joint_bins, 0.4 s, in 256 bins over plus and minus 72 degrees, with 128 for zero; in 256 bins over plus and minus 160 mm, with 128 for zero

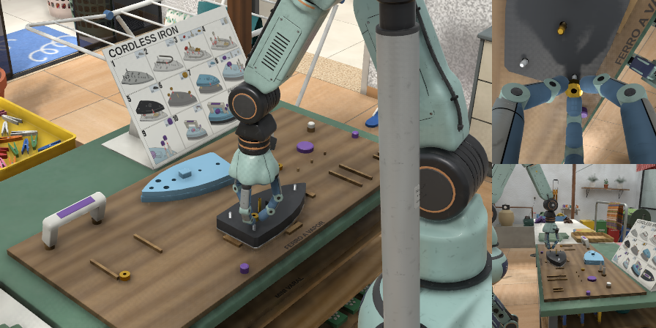R joints -10 13 133 -3 26 -157, 325 58 81, 0 0 -100, -98 18 0, 13, tips 0 -15 146, 13 8 146, -12 7 146. Torso joints 281. Base. Camera -476 990 912, 57 -65 -50, -75 -66 0

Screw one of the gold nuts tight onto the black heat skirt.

128 132 129 128 124 128 0 128 129 127 129 127 128 128 128 128 128 128 128 128
